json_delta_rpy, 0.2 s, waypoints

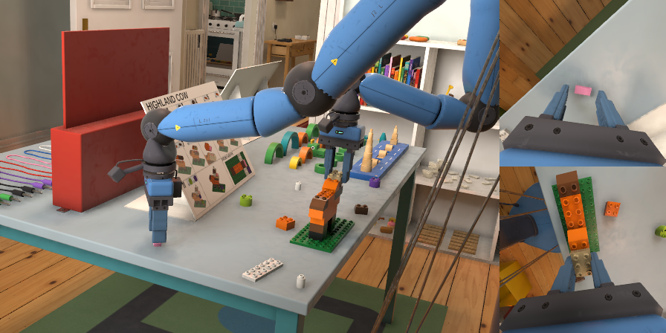R 322 -55 127, 0 0 -100, 100 4 0, 31. L 595 271 29, 0 0 -100, 67 -74 0, 52. Base. Camera -66 1207 520, 42 -86 -29, -89 -46 7

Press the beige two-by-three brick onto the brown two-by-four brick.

{"right": {"position": {"x": 0.4, "y": 1.0, "z": -3.3}, "rotation": {"roll": 0.1, "pitch": 0.0, "yaw": 0.0}, "grip": 0.00}, "left": {"position": {"x": 1.1, "y": -0.2, "z": -13.3}, "rotation": {"roll": 0.1, "pitch": -0.1, "yaw": 0.4}}, "base": {"forward": -0.2, "left": -0.1, "turn_left": 0.0}}
